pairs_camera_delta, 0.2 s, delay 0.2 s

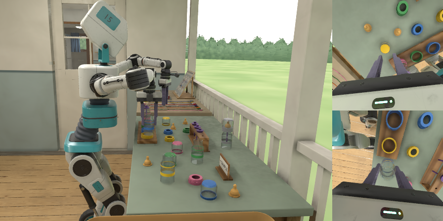R -91 66 1410, -2 98 20, 99 -1 14, 54. L -9 -52 1806, -3 98 21, -30 19 -94, 39. Base. Camera 493, 2 -98 -21

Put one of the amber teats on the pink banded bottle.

R: position x=-11 y=-38 z=+90 rotation rx=+0.7 ry=+0.0 rz=+0.2 grip=-10 | L: position x=+91 y=+23 z=+34 rotation rx=+0.1 ry=+0.1 rz=-0.7 | base forward=+0 left=+0 turn_left=+0.0
